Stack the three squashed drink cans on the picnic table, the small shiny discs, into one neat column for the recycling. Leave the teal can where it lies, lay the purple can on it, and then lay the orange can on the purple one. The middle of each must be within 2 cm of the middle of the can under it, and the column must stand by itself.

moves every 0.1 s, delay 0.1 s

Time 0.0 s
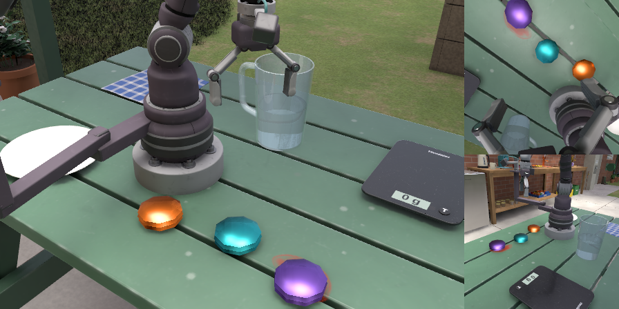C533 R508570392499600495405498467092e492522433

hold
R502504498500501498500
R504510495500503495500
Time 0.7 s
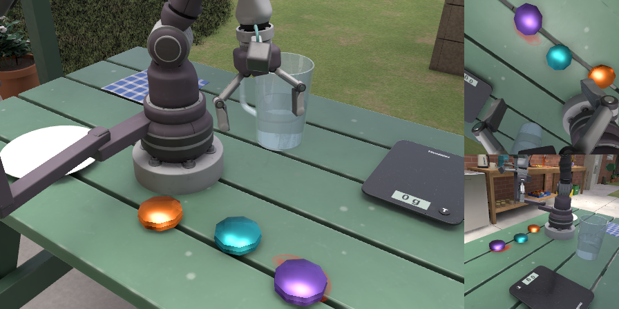C533 R513582387515598491404513477092e498525432

R521563465477511491500
R520564465471506498500
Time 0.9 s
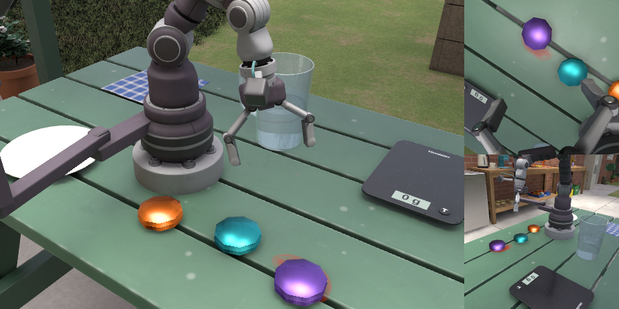C533 R517592381521596479403517482092e505529431

R517560469469500503500
R514553474471495506500
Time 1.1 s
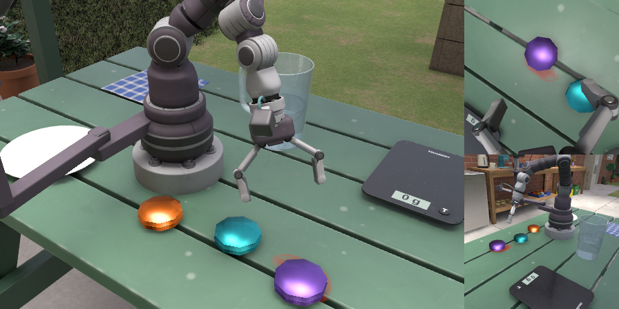C533 R520606374518589459403511480092e513537432

R511541480477493507500
R508528487484493506500
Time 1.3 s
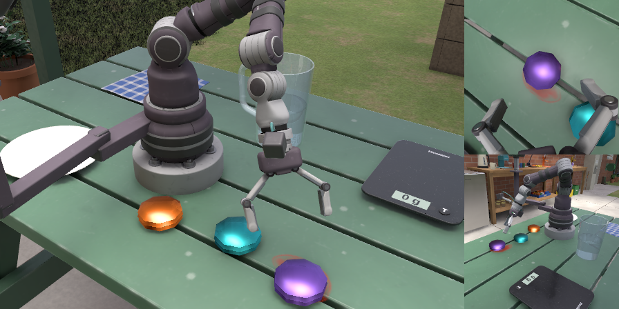C533 R522611372517585450403505476092e518545433

R505517493490495503500
hold
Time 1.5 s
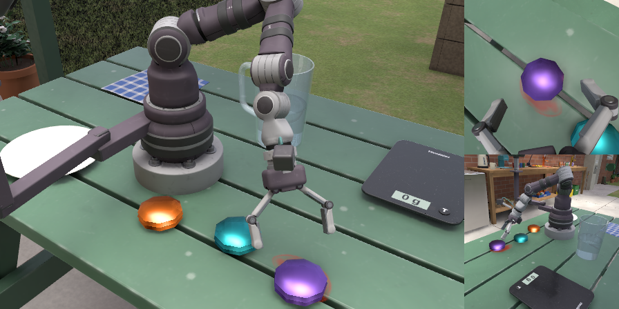C533 R523615370516582445404501472092e520549434

hold
hold
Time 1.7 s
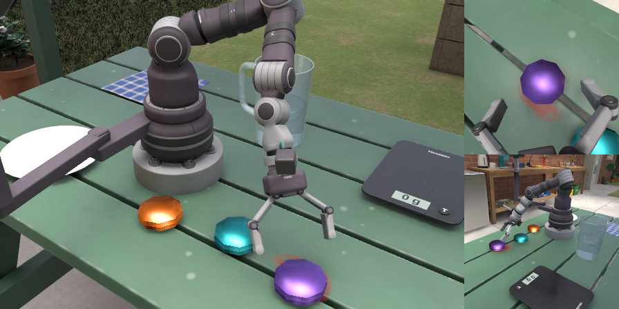C533 R523615370517581443404500472092e521550434

hold
R501506497
R502512494
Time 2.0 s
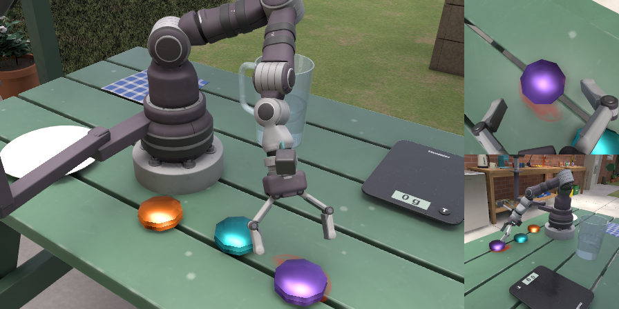C533 R523615370517581443404500472092e521551434

R503519491
R503522490
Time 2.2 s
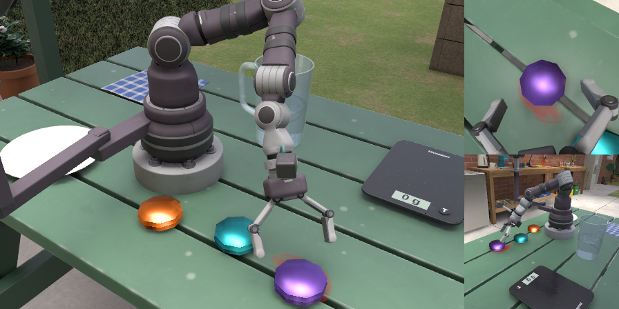C533 R523618369517581443404500472092e521553432

R503521490
R502518492500500500468
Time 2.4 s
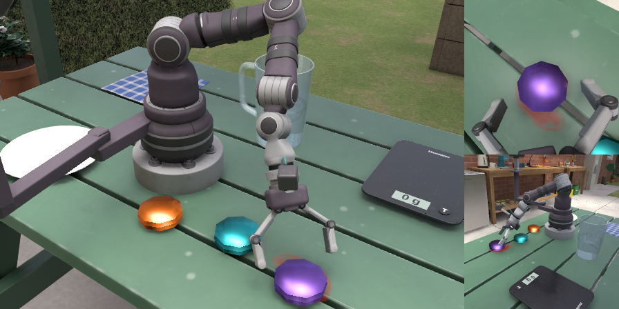C533 R524623366517581443404500472092e522556430

R501512495
R501507497
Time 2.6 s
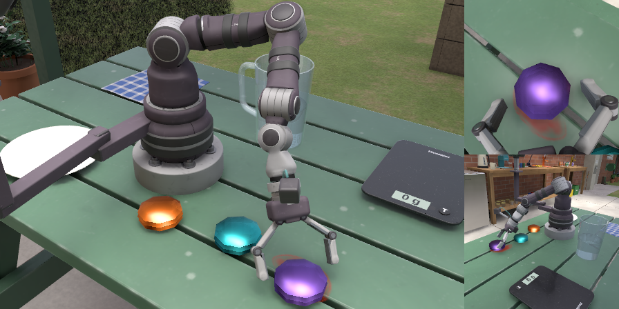C533 R524625365517581443404500472092e522558429

R500503499
hold
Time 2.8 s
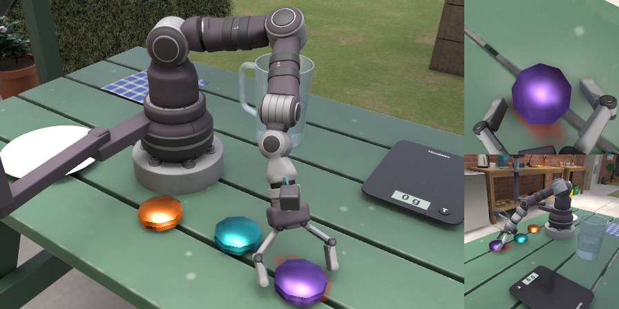C533 R524626365517581443404500472081e522559428

R500500500
hold
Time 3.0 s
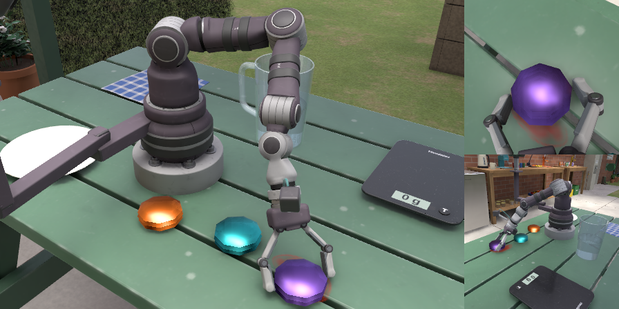C533 R524626365517581443404500472071e522559428

hold
hold
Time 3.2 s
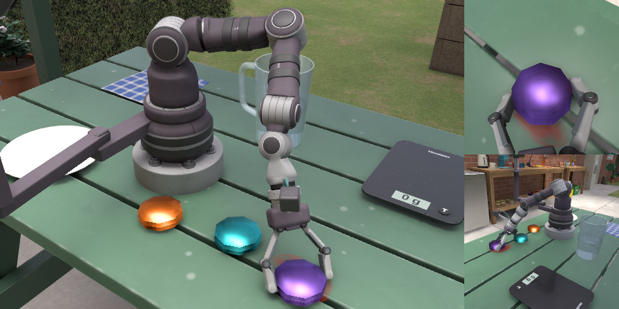C533 R524626365517581443404500472070e522559428

hold
R499495501500501500500
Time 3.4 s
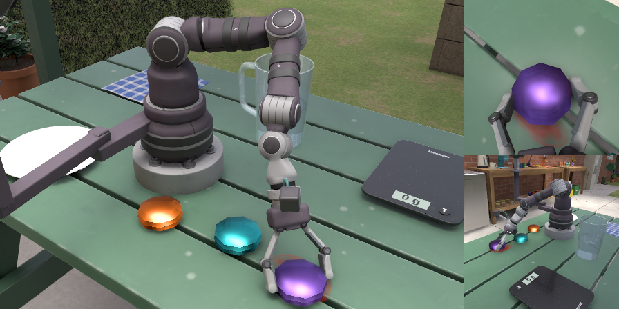C533 R524626365517581443404500472070e522559428

R498489503500503500500
R491480509500509500500
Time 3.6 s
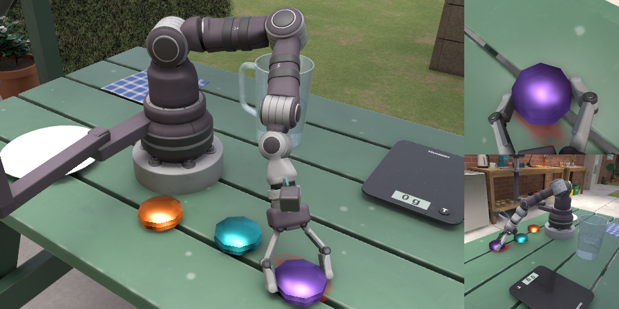C533 R524625365517581443404500472070e522558429

R483475517500516501500e499480525
R474475527500524501500e498479534
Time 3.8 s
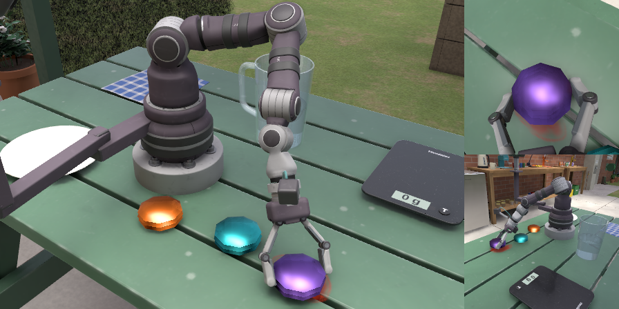C533 R523621367513581442403500478070e522554432

R469480534500529500500e495481538
R465486538501532500500e493484538
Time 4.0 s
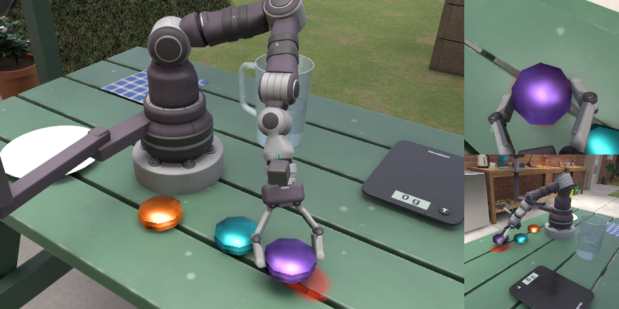C533 R517616373502581441400500496070e521551439

R464492538501532500500
R467497535500529500500
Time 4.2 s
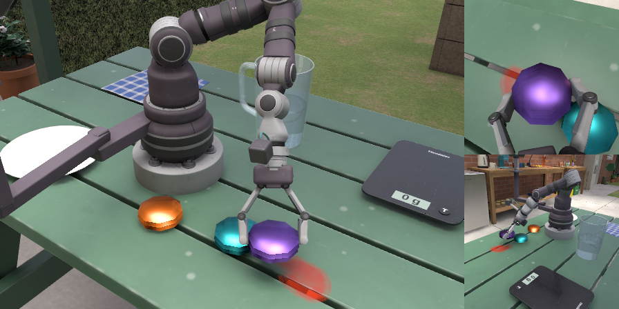C533 R512615378494581441401500510070e520548445

R472500529500525501500
R480503521500518501500
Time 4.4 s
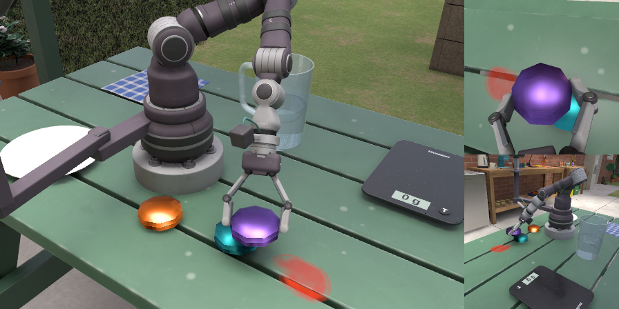C533 R507614384485581443404501527070e519547449

R487505514500512501500
R493505507500506500500
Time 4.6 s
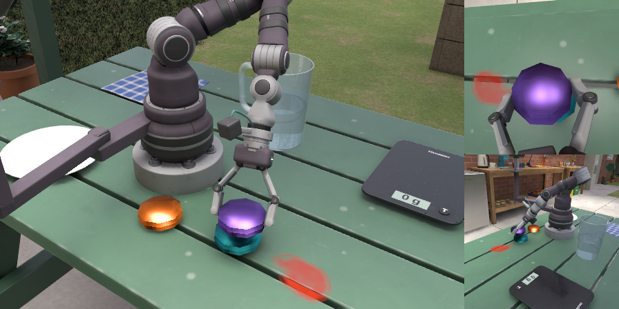C533 R504615387479581445407500536070e518548451

hold
hold
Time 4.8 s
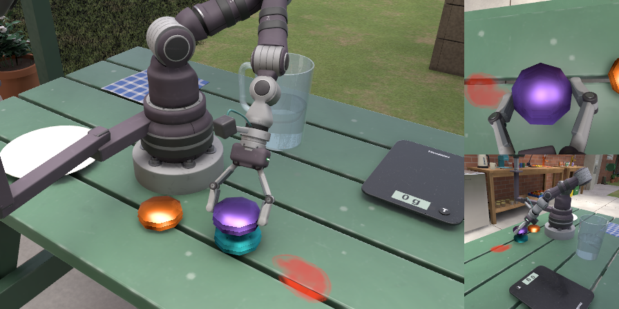C533 R502616388477581446408500539070e518548451

hold
hold
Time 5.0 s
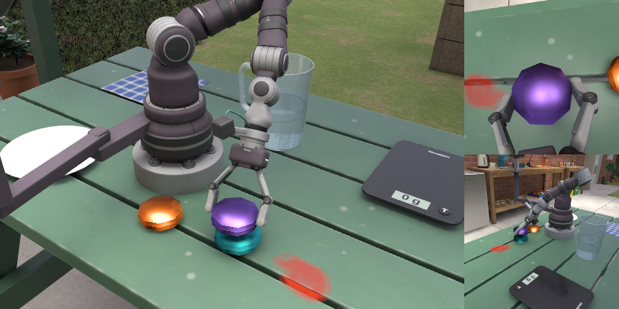C533 R502616389477581446408500540070e518548451

R500503500
R500507500
R500509500
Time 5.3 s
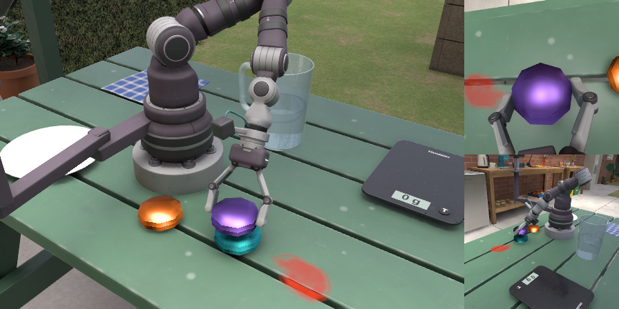C533 R502617389477581446408500540070e519549451

R501509500500500500522
R500506500
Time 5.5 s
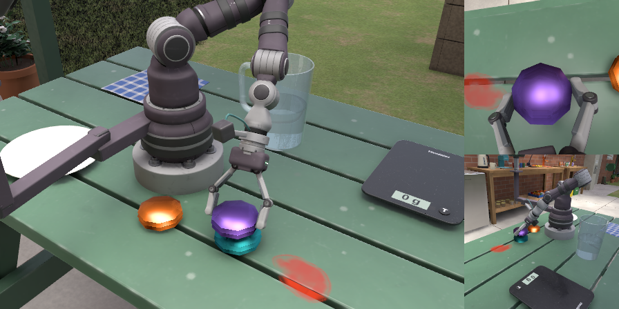C533 R502618389477581446408500540070e519550450

R501504500
R500502500
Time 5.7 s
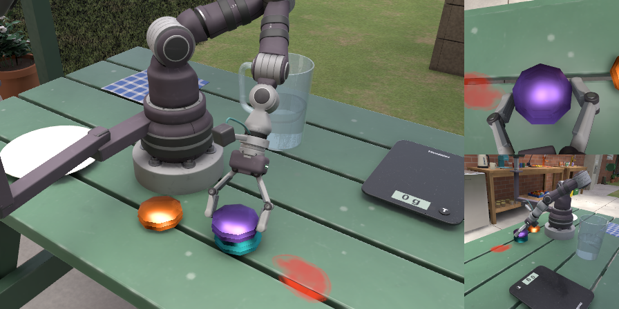C533 R502619389477581446408500540078e520551450

hold
hold
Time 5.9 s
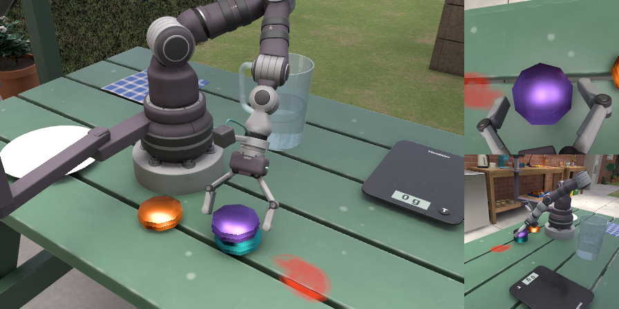C533 R502619389477581446408500540092e520551450

hold
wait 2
R500494500500504500500
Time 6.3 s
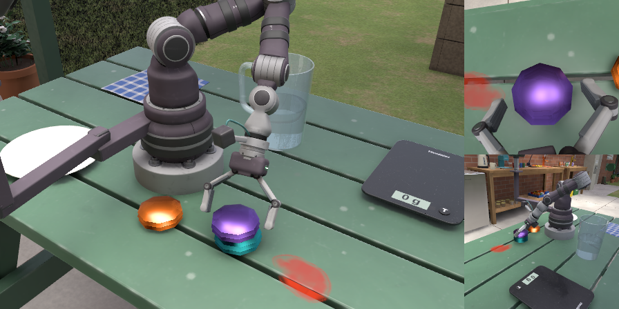C533 R502619389477581446408500540092e520551450

R498487499500509500500
R494479498501518500500
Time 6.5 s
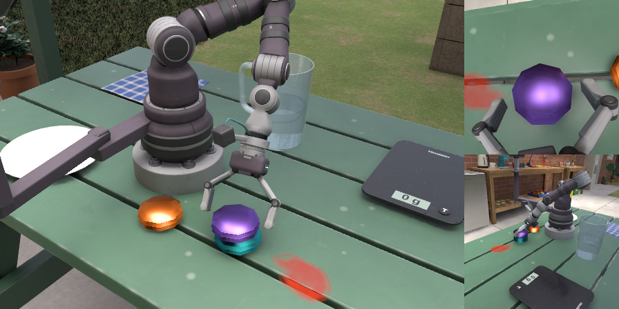C533 R502618388475581447410500543092e519550450

R490476497501527499500
R485479497501534499500
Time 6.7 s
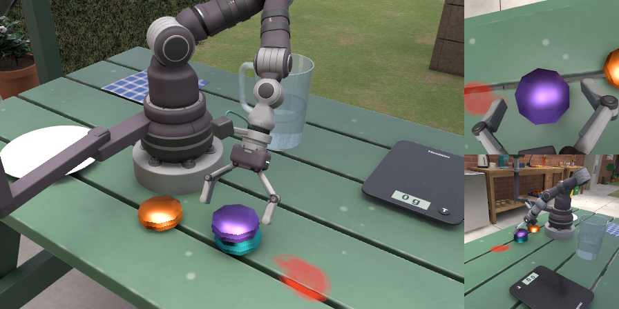C533 R501614388468581452417500555092e518546448

R481484498501538499500
R479490501501540499500
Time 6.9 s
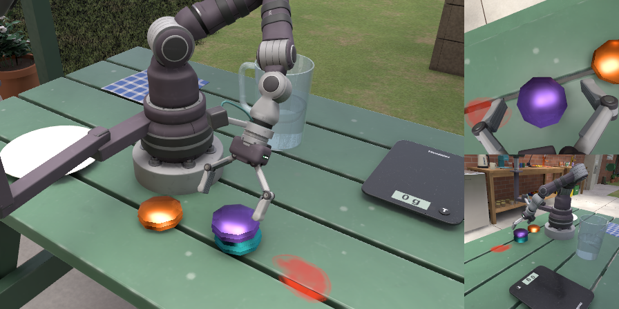C533 R498611388459582460431500572092e518544445

R478495503501541499500
R478498505501541499500
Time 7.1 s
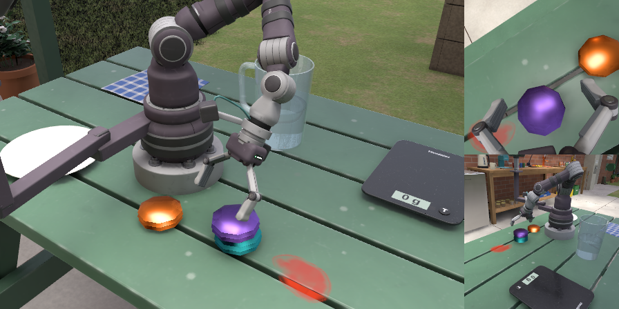C533 R494609388451583472450500587092e517543440

R478501507500541499500
R478502509500541499500
